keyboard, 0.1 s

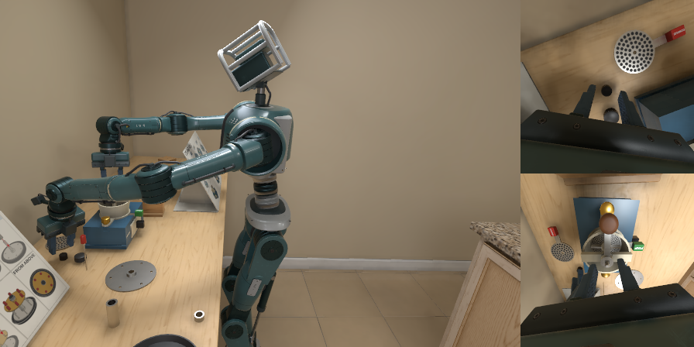R -471 424 941, 5 99 -16, 94 0 33, 36. L -563 559 779, -23 96 13, 48 0 88, 42. Base. Camera 606, 3 33 94, 100 -8 0

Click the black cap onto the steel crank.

R> r5 L> f8
